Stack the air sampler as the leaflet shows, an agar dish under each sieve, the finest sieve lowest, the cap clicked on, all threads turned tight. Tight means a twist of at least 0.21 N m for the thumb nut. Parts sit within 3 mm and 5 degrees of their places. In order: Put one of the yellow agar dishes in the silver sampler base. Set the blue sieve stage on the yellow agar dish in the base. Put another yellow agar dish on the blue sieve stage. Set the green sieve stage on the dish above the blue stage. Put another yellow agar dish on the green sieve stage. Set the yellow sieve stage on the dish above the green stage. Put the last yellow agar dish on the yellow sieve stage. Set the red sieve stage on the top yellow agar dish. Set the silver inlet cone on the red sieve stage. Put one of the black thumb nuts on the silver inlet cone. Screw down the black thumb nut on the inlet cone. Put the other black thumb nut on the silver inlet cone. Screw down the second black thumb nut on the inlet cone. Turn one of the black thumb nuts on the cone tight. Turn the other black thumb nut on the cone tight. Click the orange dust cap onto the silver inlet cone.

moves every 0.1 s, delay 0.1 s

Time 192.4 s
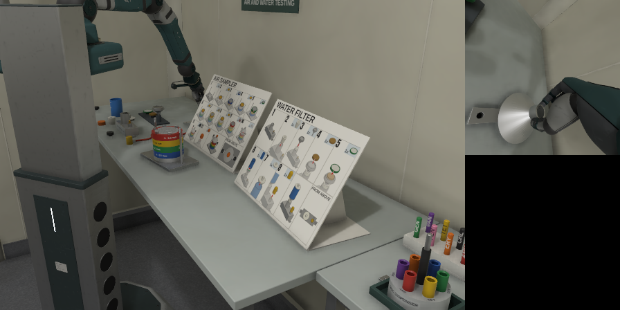C521 R464624729522597495521500598013t514527624i516566625m507545563e423504654

R503499499504516511500
R502500499504516511500t504517496
R502500499504516510500
R502500499505516510500t504511497i501488497
R502500498506516509500t504507498i501493498
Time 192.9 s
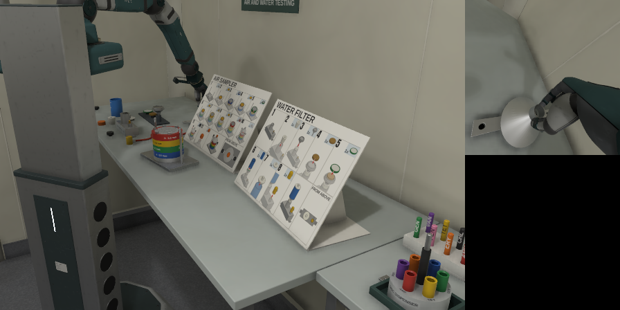C521 R464624729501600499548500588013t514527624i516565625m507545563e425504653

R502500498507516509500
R502500498507516509500i501493498
R502500498507516509500
R502500498508515508500
R502501497509515508500
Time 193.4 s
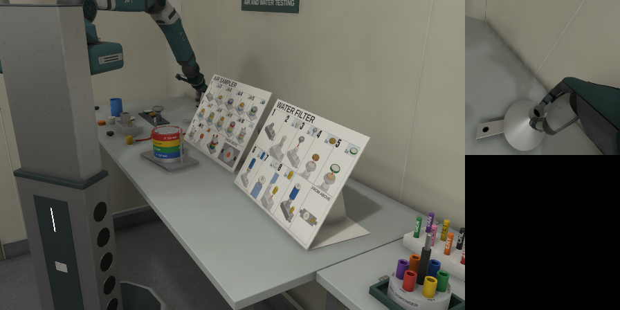C521 R464624729486598514571500570014t516526624i516566625m507545563e426503652

R501501497510515508500
R501501497511515507500
R501501497512514507500
R500501497512513507500
R500501497513513507500
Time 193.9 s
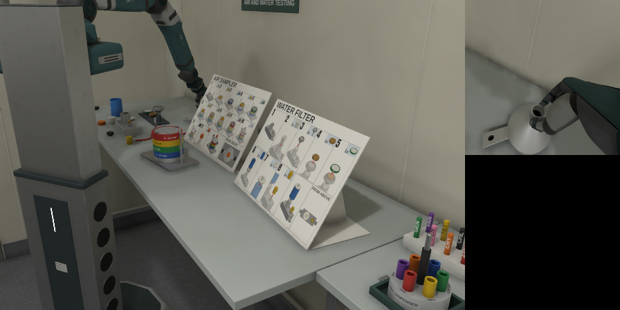C521 R465624729480590538588499548014t516526624i516566625m507545563e427504651

R500502497514512506500
R500502497515511506500
R500502497514510505500
R500501498509506503500
hold
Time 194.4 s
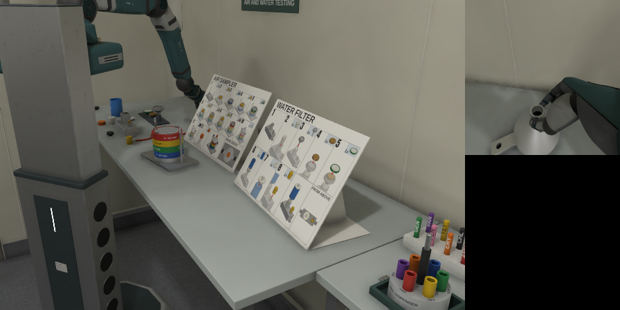C521 R464624728481576563595499530014t516526624i515566625m507545563e427508651

Rt500508499
hold
hold
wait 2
R500490500
R499478500
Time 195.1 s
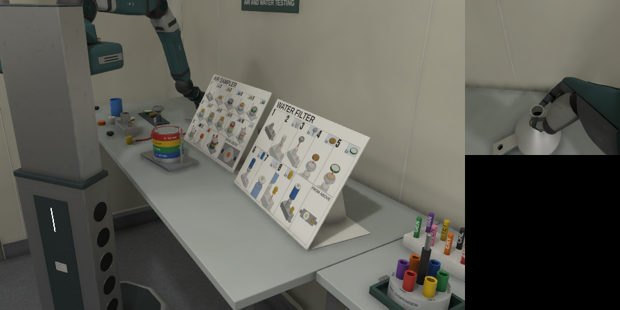C521 R464623728481575563596499529014t516526625i515566625m507545563e427506651

R493467500501499500500t501509498i501491498
R484463500500498500500t501511497i501490497
R472463500500496500500t501512497i501488497
R461467500500494500500t501514496i502486496
R455472499500493500500t502515496i503485496
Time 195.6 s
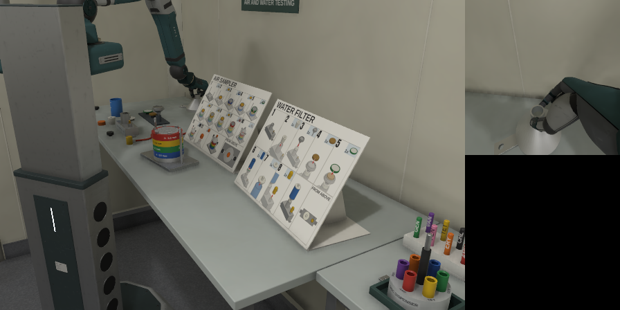C521 R454605728478575563594499534013t515527624i515566625m507545563e422488651

R452476498500493501500t502517495i503483495
R451478496500493501500
R450480494500492500500
R449482492500492500500
R449484490500492500500
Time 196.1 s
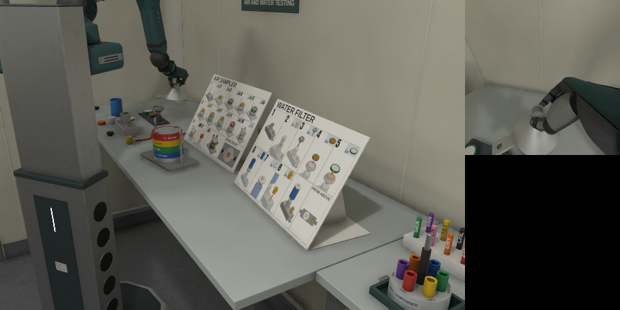C521 R429594724470575559589499546013t515527624i515566625m507545563e410473651

R449484488500492500500
R449485486500491500500
R450485485500491501500
R452485483500492501500
R455485482500492501500
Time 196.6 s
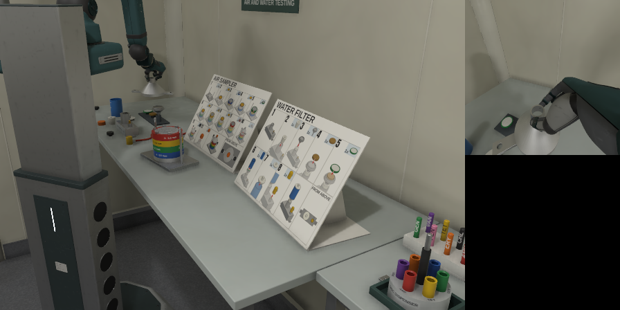C521 R404586716461575554581499559013t515527624i515566625m507545563e398463649

R459486483500492500500
R465488484500493500500
R473491487500495500500
R484495493499497501500
R493498498
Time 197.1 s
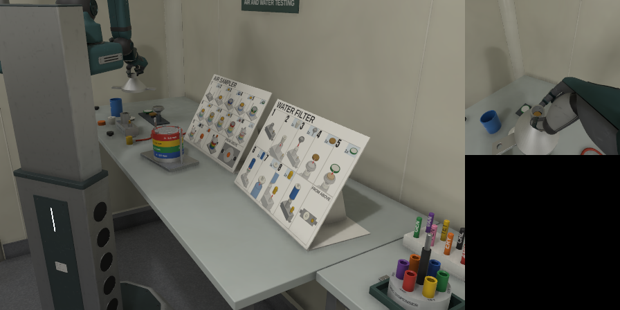C521 R388580709456575550574499567013t515527624i515566625m507545563e390457646

hold
hold
hold
hold
hold
